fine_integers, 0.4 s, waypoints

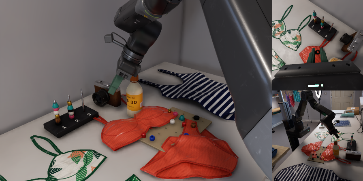R 721 -134 156, 30 40 -87, 79 -61 -1, 16. Base. Camera 77 274 526, 70 -55 -45, -62 -78 -1
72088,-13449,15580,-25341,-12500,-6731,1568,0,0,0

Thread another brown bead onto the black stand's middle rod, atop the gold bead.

79733,-7168,17240,-26651,-10461,-7092,0,17,6,-4
